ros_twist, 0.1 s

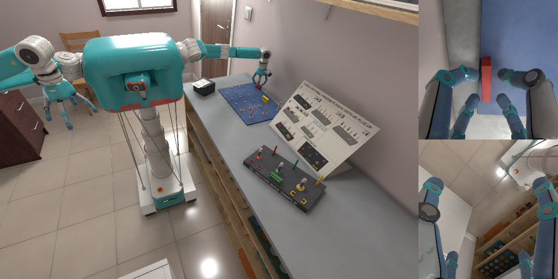R 338 -249 323, 0 0 -100, 0 100 0, 126, tips 0 -73 123, 72 0 123, 0 72 123, -72 0 123. L -77 811 50, 0 -1 -100, 78 -63 0, 36, tips 0 25 123, 24 0 123, 0 -25 123, -24 0 123. Base. Camera 1023 6 745, -67 26 -70, 35 94 2

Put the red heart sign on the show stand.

right_twist: {linear: {x: 0.000, y: 0.000, z: 0.000}, angular: {x: 0.00, y: 0.00, z: 0.00}}
right_gripper: {position: 0.126}
right_thumb: {thumb_x: 0.000, thumb_y: 0.000, thumb_z: 0.000}
right_index: {index_x: 0.000, index_y: 0.000, index_z: 0.000}
right_middle: {middle_x: 0.000, middle_y: 0.000, middle_z: 0.000}
right_ring: {ring_x: 0.000, ring_y: 0.000, ring_z: 0.000}
left_twist: {linear: {x: 0.003, y: 0.002, z: -0.038}, angular: {x: 0.00, y: 0.00, z: 0.00}}
left_gripper: {position: 0.036}
left_thumb: {thumb_x: 0.000, thumb_y: 0.000, thumb_z: 0.000}
left_index: {index_x: 0.000, index_y: 0.000, index_z: 0.000}
left_middle: {middle_x: 0.000, middle_y: 0.000, middle_z: 0.000}
left_ring: {ring_x: 0.000, ring_y: 0.000, ring_z: 0.000}
cmd_vel: {linear: {x: 0.000, y: 0.000}, angular: {z: 0.00}}
